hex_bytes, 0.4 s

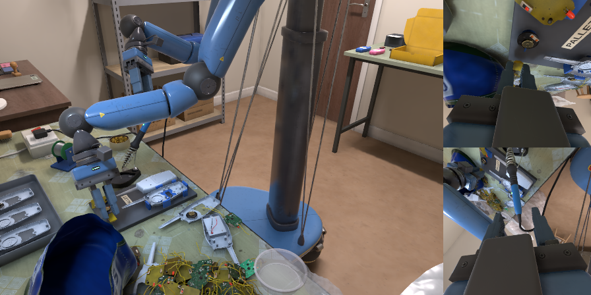R -236 321 920, 21 74 -64, 31 57 76, 50. L -267 501 586, 33 85 -42, 79 0 62, 16. Base. Camera 552, 0 49 87, 100 0 0

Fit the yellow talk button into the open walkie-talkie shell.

80080080080080080076981DBD5785800800800D95800800800
